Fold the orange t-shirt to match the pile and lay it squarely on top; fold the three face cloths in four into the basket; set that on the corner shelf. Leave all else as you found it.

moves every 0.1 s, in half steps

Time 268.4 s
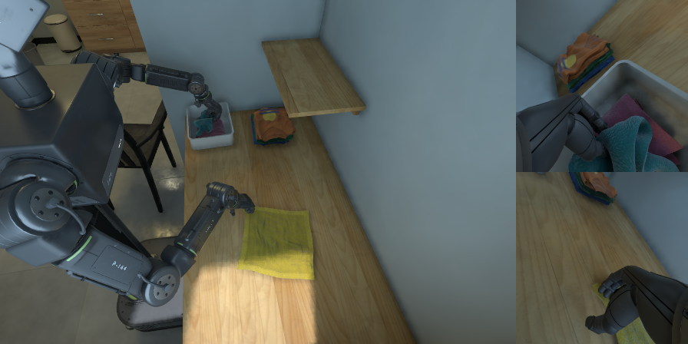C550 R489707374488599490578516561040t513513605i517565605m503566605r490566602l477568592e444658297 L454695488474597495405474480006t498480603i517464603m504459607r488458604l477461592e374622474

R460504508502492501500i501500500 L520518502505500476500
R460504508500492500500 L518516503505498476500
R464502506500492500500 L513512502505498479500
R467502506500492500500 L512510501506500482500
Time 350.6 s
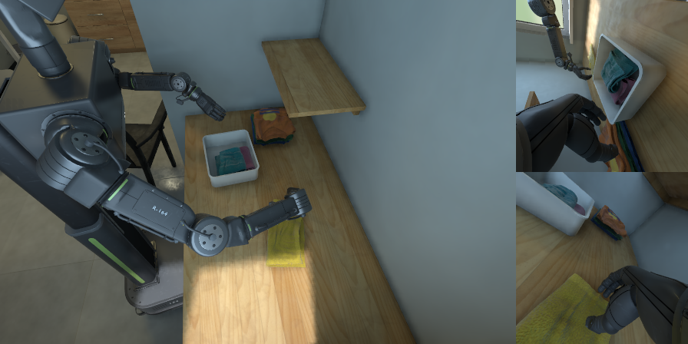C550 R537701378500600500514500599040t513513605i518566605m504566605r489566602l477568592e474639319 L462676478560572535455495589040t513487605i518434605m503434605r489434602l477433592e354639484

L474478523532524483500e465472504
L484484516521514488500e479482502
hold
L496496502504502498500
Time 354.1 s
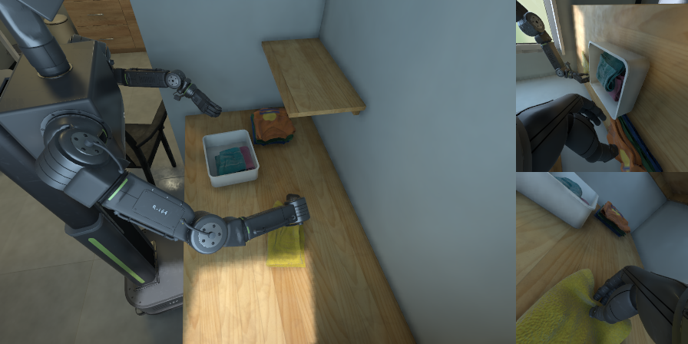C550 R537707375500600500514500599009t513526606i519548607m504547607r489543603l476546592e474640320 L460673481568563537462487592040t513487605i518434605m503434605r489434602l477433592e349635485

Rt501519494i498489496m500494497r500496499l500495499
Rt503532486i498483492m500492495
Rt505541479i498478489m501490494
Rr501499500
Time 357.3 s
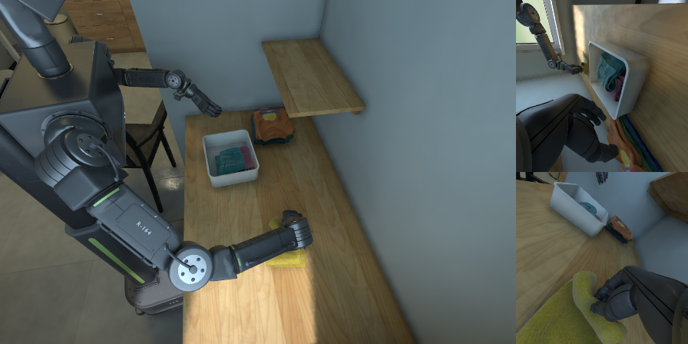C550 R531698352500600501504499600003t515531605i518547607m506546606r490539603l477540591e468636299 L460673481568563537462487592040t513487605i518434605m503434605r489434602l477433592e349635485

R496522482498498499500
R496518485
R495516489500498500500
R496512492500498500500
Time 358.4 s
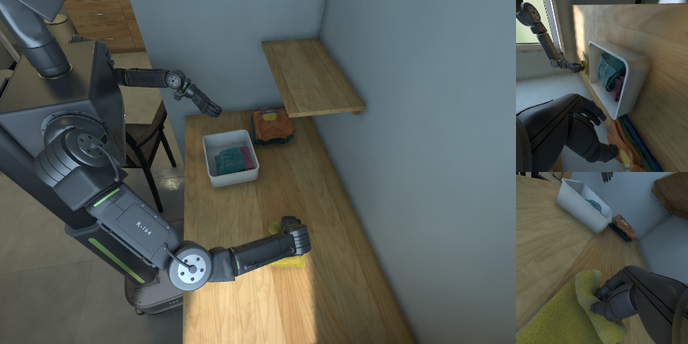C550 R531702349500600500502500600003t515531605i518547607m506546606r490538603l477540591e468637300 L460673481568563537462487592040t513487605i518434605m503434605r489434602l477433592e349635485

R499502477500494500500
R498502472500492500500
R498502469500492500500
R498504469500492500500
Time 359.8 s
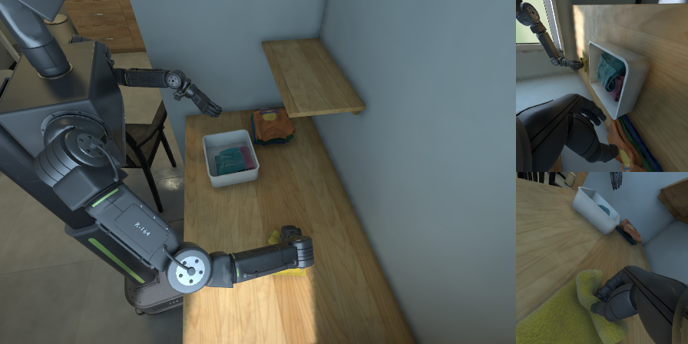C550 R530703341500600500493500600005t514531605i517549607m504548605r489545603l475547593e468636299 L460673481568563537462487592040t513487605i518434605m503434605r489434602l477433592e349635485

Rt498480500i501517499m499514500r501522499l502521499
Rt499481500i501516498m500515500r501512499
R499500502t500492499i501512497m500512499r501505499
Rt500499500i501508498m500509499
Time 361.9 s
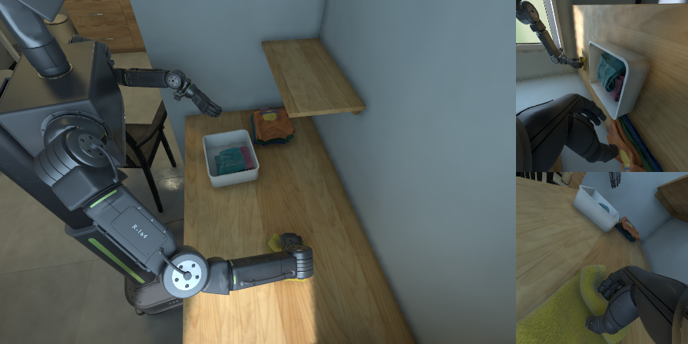C550 R530704334500600500497500600040t513513605i517566605m503565605r490566602l476567592e466636296 L460673481568563537462487592040t513487605i518434605m503434605r489434602l477433592e349635485

R498500452500504500500
R498500452500504500500i500499500
R499498450500504500500
R499498453500504500500i501499500
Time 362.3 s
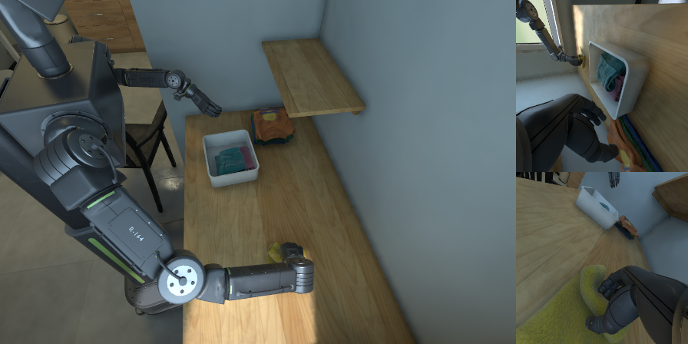C550 R530704325500600501499499600040t513513605i517566605m503566605r490566602l476567592e465634293 L460673481568563537462487592040t513487605i518434605m503434605r489434602l477433592e349635485

R499498457500504500500
R498496464498504499500
R497490473
R498482479
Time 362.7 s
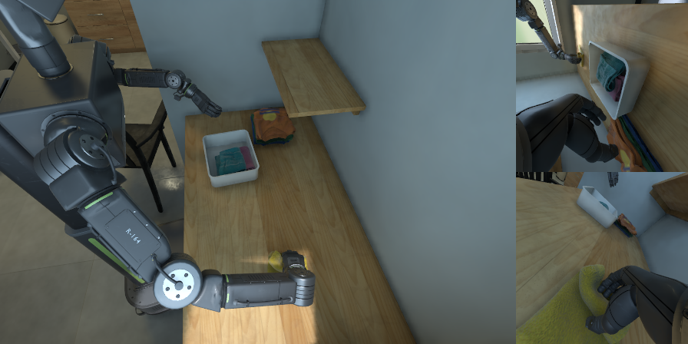C550 R530704319500600500502500600040t513513605i518565605m503566605r490566602l476567592e464633291 L460673481568563537462487592040t513487605i518434605m503434605r489434602l477433592e349635485

R498470486e498482479
R498464489
R497462493i500501500
R497464493
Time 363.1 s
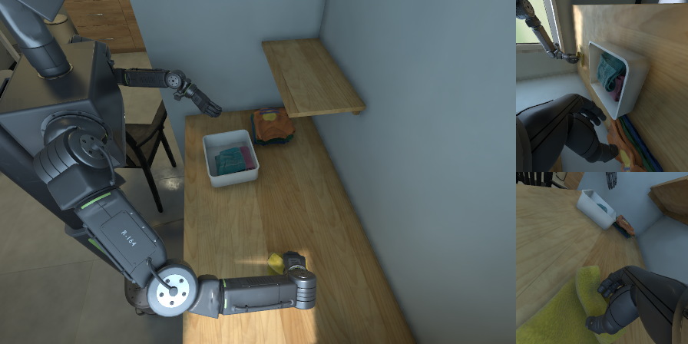C550 R530699317501600500502500600040t513513605i518565605m503566605r490566602l476567592e463630287 L460673481568563537462487592040t513487605i518434605m503434605r489434602l477433592e349635485

R498470496
R498476499
hold
hold
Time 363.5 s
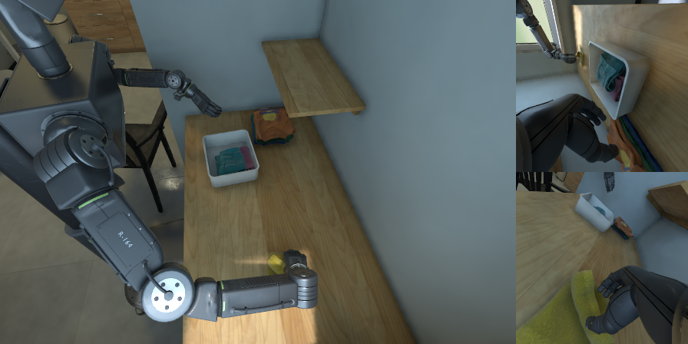C550 R530694316501600500502500600041t513513605i518566605m503566605r490566602l476567592e463629285 L460673481568563537462487592040t513487605i518434605m503434605r489434602l477433592e349635485

hold
R498498499
hold
hold
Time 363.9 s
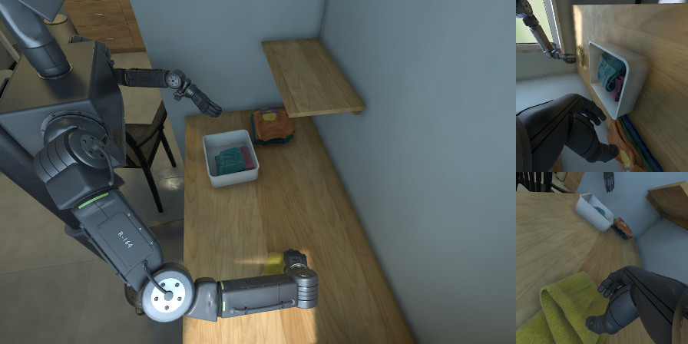C550 R530694316501600500502500600041t513513605i518566605m503566605r490566602l476567592e463629285 L460673481568563537462487592040t513487605i518434605m503434605r489434602l477433592e349635485

hold
R498498506499502502500t500501500i500499500m500499500r500499500
R498498516497502500500r500495500l500495500
R499498526494504501500t501510498i499495499m500497499
R500500534493504500500t500502500i500498500m500498500r500499500l501500500
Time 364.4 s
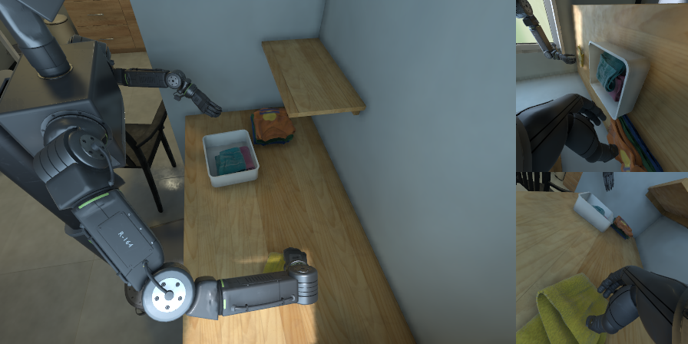C550 R530694318500600498503502600036t513515604i518564605m503564605r490562602l476564592e463629285 L460673480568563537462487592040t513487605i518434605m503434605r489434602l477433592e349635485

R500502542490504500500t500506499i500497500m500498500r500499500l500499500
R500504544487504501500t501516496i500491498m500495499
R501504543487506501500t500501500i500499500m500499500
R499506539487506501500t500508499i500495500m500497500
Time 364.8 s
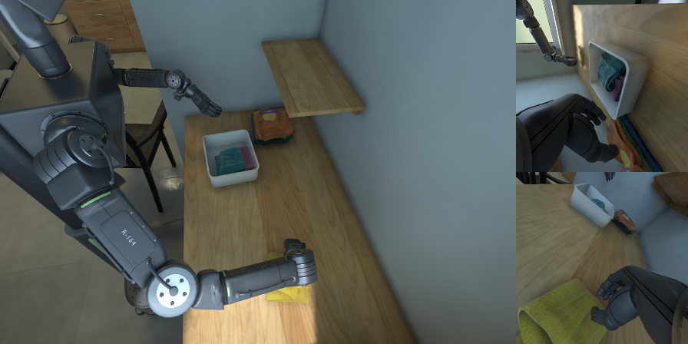C550 R531695325499600491506509599020t513527602i518557604m503560604r490561602l476563592e464629287 L460673481568563537462487592040t513487605i518434605m503434605r489434602l477433592e349635485

R501506530486506500500t499491502i500503501m500500501
R501510526486506500500
R502518518486506500500
R500530514487506501500
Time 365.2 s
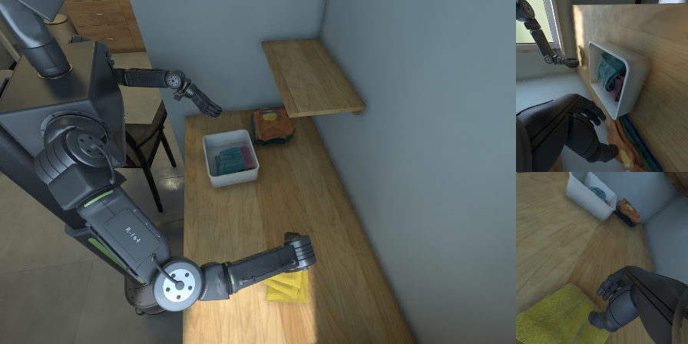C550 R531696329499599484509516598028t512520604i518560605m503560605r490561602l476563592e466630290 L460673481568563537462487592040t513487605i518434605m503434605r489434602l477433592e349635485

R501536508487506501500
R500540507490504500500
R500536503493502500500
R497532500
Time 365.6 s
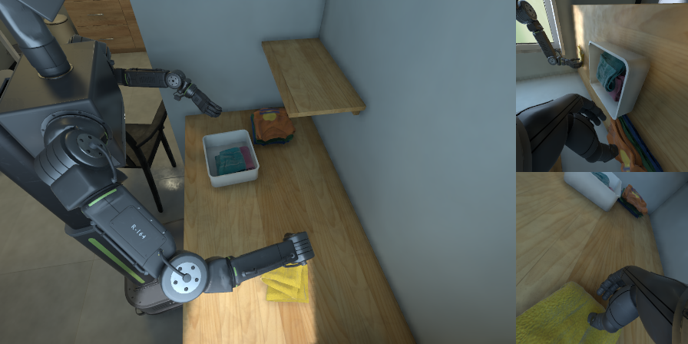C550 R532703331497597477512523597030t512518604i518560605m503560605r490561602l476563592e467633294 L460673481568563537462487592040t513487605i518434605m503434605r489434602l477433592e349635485

R497524500
R497518500
R497510500
hold
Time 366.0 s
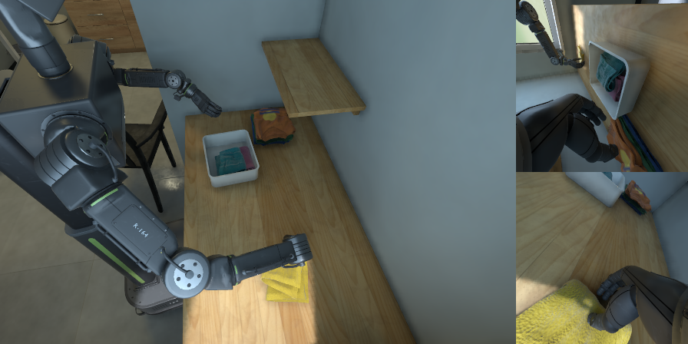C550 R531707331497597476512524596030t512518604i518560605m503560605r490561602l476563592e467634296 L460673481568563537462487592040t513487605i518434605m503434605r489434602l477433592e349635485

hold
hold
R500500497t501505500i500496500m500495500r500495500l501496500
R499502494
Rt500505500i500496500m500495500r500495500l500496500
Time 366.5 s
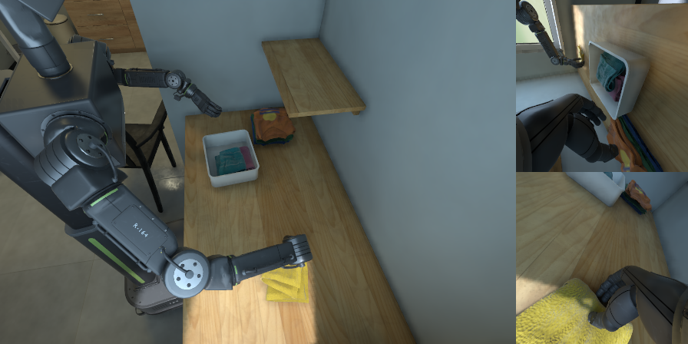C550 R531707331497597476512524596024t513520604i518557605m503556605r490557602l477559592e467634296 L460673481568563537462487592040t513487605i518434605m503434605r489434602l477433592e349635485

R496502495t500505500i500496500m500494500r500495500l500496500
Ri500496500m500495500r500495500l500495500
R499500494t500505500i500496500m500494500r500495500l500494500
R499500494t500505500i500495500m500494500r500495500l500494500
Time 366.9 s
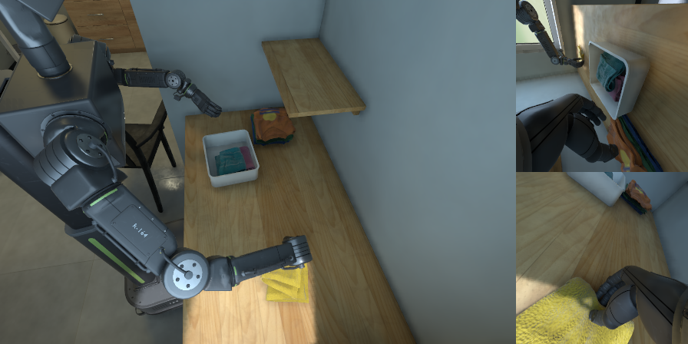C550 R531707330497597476512524596015t512523605i518552605m503550606r490551602l477553592e467634295 L460673481568563537462487592040t513487605i518434605m503434605r489434602l477433592e349635485

R499500494t500506500i500495500m500494500r500495500l500494500
R497500493t500506499i500495500m500494499r500495500l500494500
Rt500507499i500495500m500493499r500495500l500494499
R497500493t500503499i500494500m500493499r500495500l500494499
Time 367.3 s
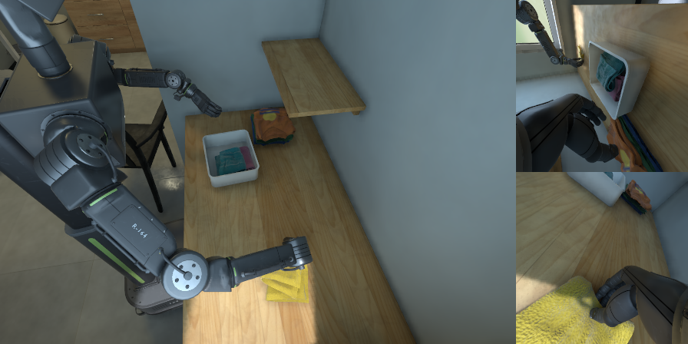C550 R531707329497597476512524596009t512525605i518548606m503545607r490545602l477545592e467634295 L460673481568563537462487592040t513487605i518434605m503434605r489434602l477433592e349635485

Ri500493500m500492499r500495500l500494500
Ri500492498r500495500l500495500
Rt500505499i500495498m501496498r500496500
Rt502520495i499491497m501493496r500497500
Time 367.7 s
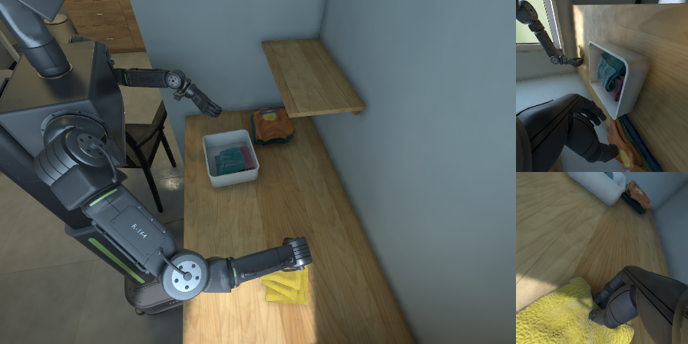C550 R531707329497597476512524596007t512522605i518541605m503542607r489539602l476540592e466634295 L460673481568563537462487592040t513487605i518434605m503434605r489434602l477433592e349635485

Rt504533487i498486493m501490494
Rt505540480i498481490m501488493
Rt505539480m501487492
hold
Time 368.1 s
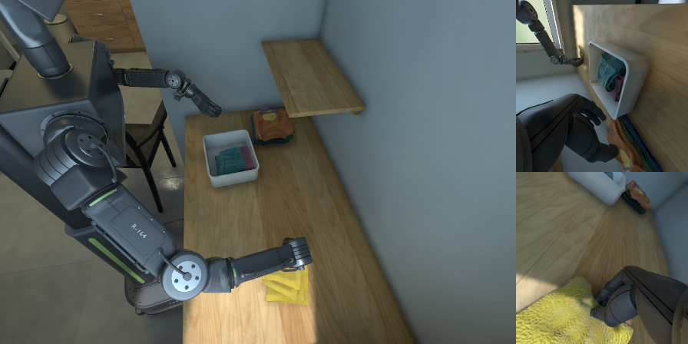C550 R531707329497597476512524596003t512526605i517542606m504542607r489538602l476540592e466634295 L460673481568563537462487592040t513487605i518434605m503434605r489434602l477433592e349635485

R498500499
R497494500i498479489m501486492
R498484503
R497474505503498500500
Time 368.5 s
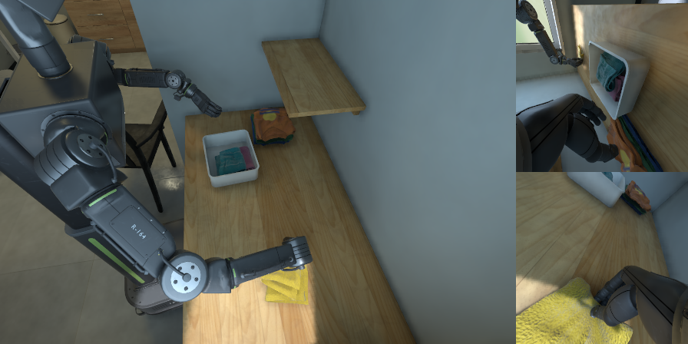C550 R531705329497597476512524596003t512527605i518542606m504542607r489538602l476540592e466634294 L460673481568563537462487592040t513487605i518434605m503434605r489434602l477433592e349635485

R494466508m501486492
R492458511504496501500
R490450515504496501500e501478478
R489444519504496501500
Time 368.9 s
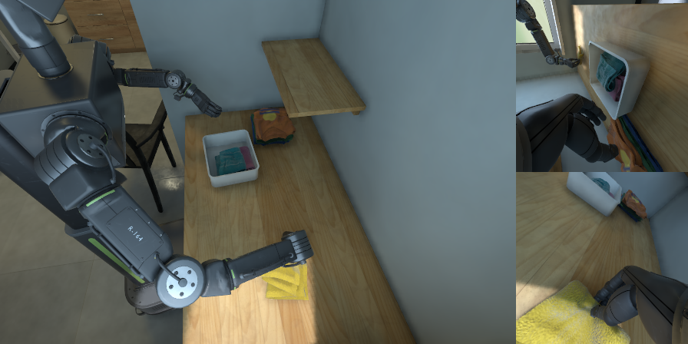C550 R530698331498598478510522597003t512527605i518542606m503542607r489538602l476540592e466631291 L460673481568563537462487592040t513487605i518434605m503434605r489434602l477433592e349635485

R485442524504496498500
R480438532504494498500
R475436541502494497500
R469434549501492498500
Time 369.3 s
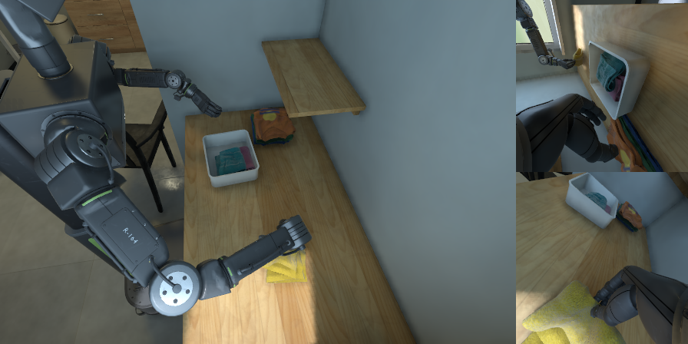C550 R527687337500598480507520598003t512527605i518542606m503542607r489538602l476540592e465627287 L460673481568563537462487592040t513487605i518434605m503434605r489434602l477433592e349635485

R465434559501492498500
R463434565501492498500
R460438570502492497500
R458442573502492497500e517484504
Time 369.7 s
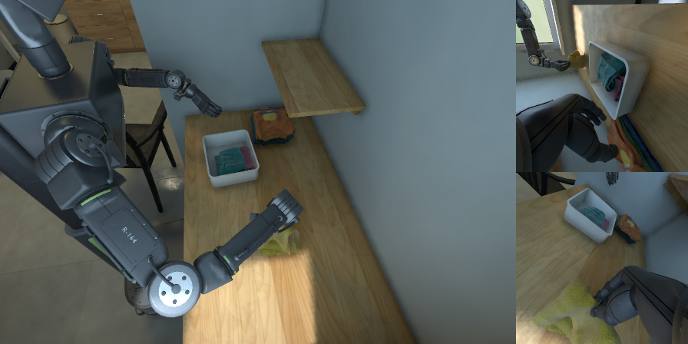C550 R521676349503598480503520598003t512527605i518542606m503542607r489538602l476540592e466625286 L460673481568563537462487592040t513487605i518434605m503434605r489434602l477433592e349635485

R455448573502492497500e519482508
R456452572502492497500e522482514
R454458571502492497500e523484516
R452462571501492498500e526484519
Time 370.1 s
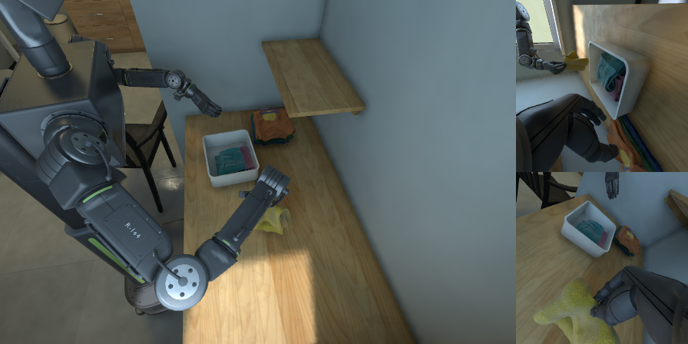C550 R513668362506598481498519598003t513527605i518542606m503542607r489538602l476540592e469622287 L460673481568563537462487592040t513487605i518434605m503434605r489434602l477433592e349635485

R449464572501492498500e528484523
R448464573501492498500e527490527
R446466572502492497500e528490530
R443468572502494497500e530490537
